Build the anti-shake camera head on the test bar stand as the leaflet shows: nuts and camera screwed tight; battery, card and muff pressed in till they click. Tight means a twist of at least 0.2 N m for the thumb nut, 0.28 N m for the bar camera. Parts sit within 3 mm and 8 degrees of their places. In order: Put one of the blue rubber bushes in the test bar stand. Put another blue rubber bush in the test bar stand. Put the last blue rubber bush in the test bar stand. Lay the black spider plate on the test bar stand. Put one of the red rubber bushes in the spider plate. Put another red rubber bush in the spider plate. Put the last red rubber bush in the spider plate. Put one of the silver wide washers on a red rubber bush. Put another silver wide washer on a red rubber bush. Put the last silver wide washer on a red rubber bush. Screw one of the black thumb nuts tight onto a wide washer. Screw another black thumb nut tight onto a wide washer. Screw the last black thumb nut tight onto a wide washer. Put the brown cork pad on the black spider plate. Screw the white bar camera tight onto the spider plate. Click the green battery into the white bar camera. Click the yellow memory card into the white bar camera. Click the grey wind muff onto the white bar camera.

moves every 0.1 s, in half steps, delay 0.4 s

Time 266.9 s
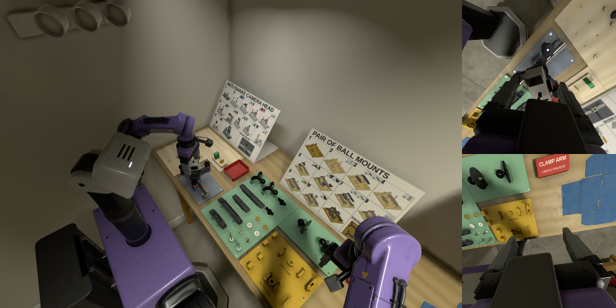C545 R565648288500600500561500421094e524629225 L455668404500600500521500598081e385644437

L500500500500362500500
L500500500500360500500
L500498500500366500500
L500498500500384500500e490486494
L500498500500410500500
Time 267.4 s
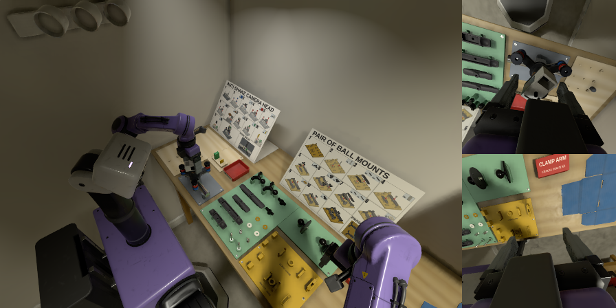C545 R565648288500600500561500421094e524630225 L455668404500600500419500559081e381638434

L500500500500446500500
hold
hold
hold
L500500500500500500477
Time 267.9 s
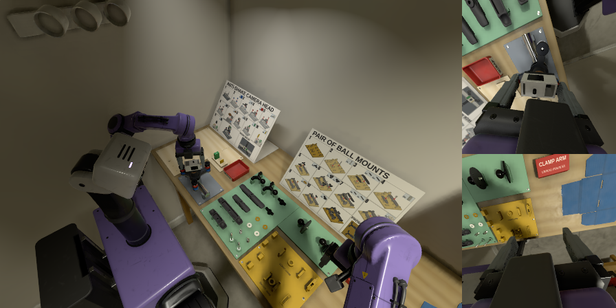C545 R565648288500600500561500421094e524630225 L455668403500600500401500486081e380635433

hold
hold
hold
hold
L500500500500530500493
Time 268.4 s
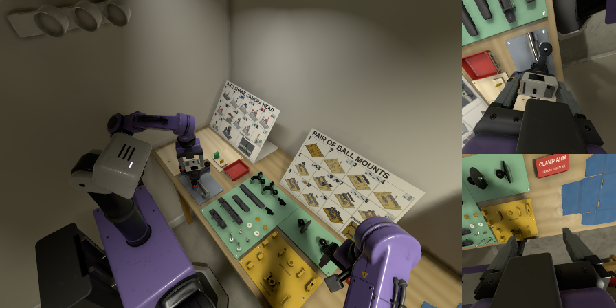C545 R565648288500600500561500421094e524630225 L455668404500600500402500480064e380635433

L500500500500574500504
L500500500500614500500
L500500500500632500500
L500500500500638500500e514522511
L500500500500638500500
L500500500500640500500
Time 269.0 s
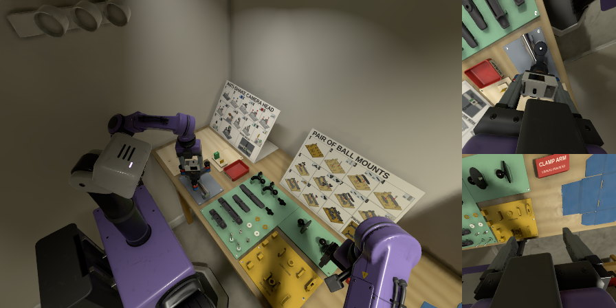C545 R565648288500600500561500421094e524630225 L455668404500600500400500505064e380636433

L500500500500640500500
L500500500500640500500e514524511
L500500500500638500500
L500500500500638500500
L500500500500638500500
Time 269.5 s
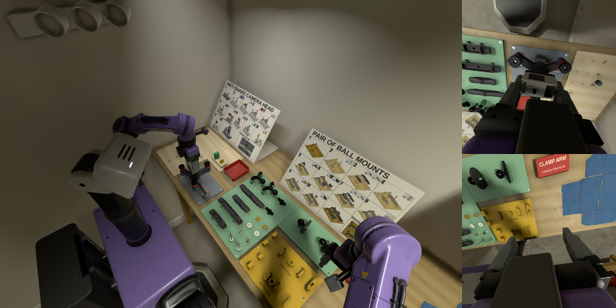C545 R565648288500600500561500421094e524630225 L455668403500600500462500593064e383641435

L500500500500640500500
L500500500500640500500e516528509
L500500500500626500500
L500500500500604500500
L500500500500572500500
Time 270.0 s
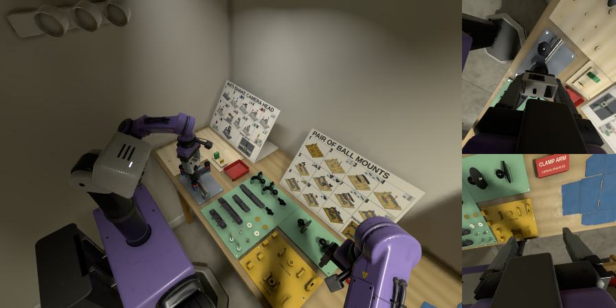C545 R565648288500600500561500421094e524629225 L455668403500600500561500580064e385645437

hold
L500500500500514500500
hold
hold
L500500500500500500517
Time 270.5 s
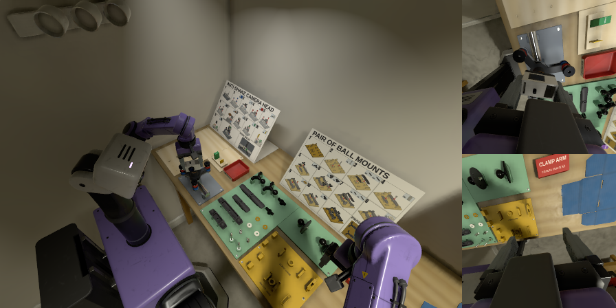C545 R565648288500600500561500421094e524630225 L455668403500600500598500521064e388649438

hold
hold
L500500500500472500500
L500500500500426500500
L498500500500386500500
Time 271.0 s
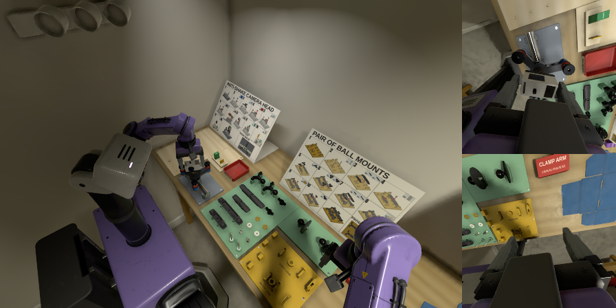C545 R565648288500600500561500421094e524630225 L455668403500600500598500520081e388649438

L498500500500366500500e486480493
L500500500500362498500
L500500500500362498500
L500498500500362500500
L500498500500362500500
